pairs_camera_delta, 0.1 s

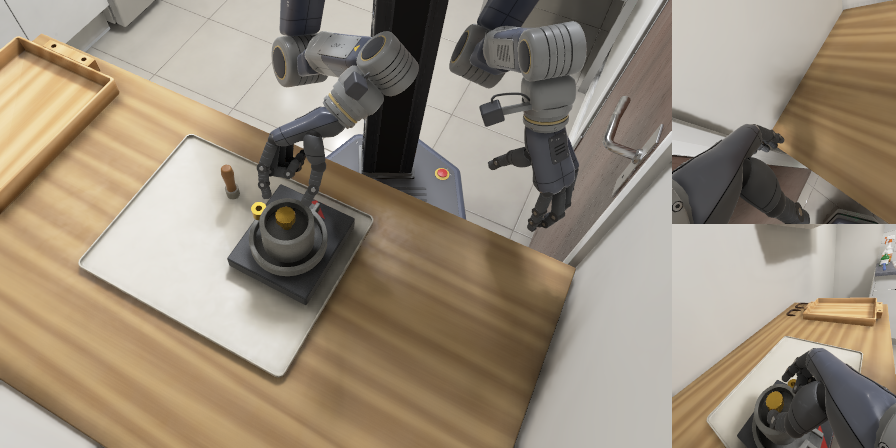R -73 -45 816, -16 96 23, -98 -19 11, 29, tips 15 16 124, 15 77 126, 6 43 74, -10 41 65, -22 39 60. L 283 -48 862, -18 35 92, -51 -83 22, 96, tips 15 11 123, 21 -104 125, 4 -104 126, -13 -105 122, -28 -103 103. Base. Camera 834, 1 -50 -87

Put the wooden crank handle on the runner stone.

R: position x=+1 y=-9 z=-6 grip=-1 thumb thumb_x=+0 thumb_y=+0 thumb_z=+0 index index_x=+0 index_y=+0 index_z=+0 middle middle_x=+0 middle_y=+0 middle_z=+0 ring ring_x=+0 ring_y=-1 ring_z=+1 little little_x=+0 little_y=+0 little_z=+0 | L: position x=+0 y=+0 z=+0 rotation rx=+0.0 ry=+0.1 rz=+0.0 thumb thumb_x=+0 thumb_y=-1 thumb_z=+1 index index_x=+0 index_y=+0 index_z=+0 middle middle_x=+0 middle_y=+0 middle_z=+0 ring ring_x=+0 ring_y=+0 ring_z=+0 little little_x=+0 little_y=+0 little_z=+0 | base forward=+0 left=+0 turn_left=+0.0
